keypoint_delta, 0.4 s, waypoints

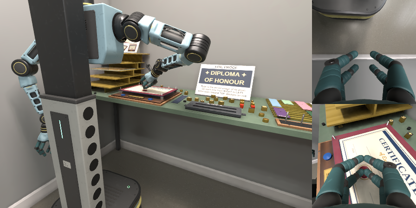R -77 197 1095, -51 64 57, 74 0 67, 0, tips 18 -7 130, 19 6 129, -19 6 130, -19 -6 130. L -678 591 878, -7 98 -17, -39 -19 -90, 25, tips 18 21 131, 19 -21 131, -19 -21 131, -19 21 131. Base. Camera 1074, 0 29 96, 100 -2 0

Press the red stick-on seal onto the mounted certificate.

R501514498496501498503501504t500497502i500504502m500503501r500497501 L500500500498499496502501504t500500500i500499500m500500499r500500500
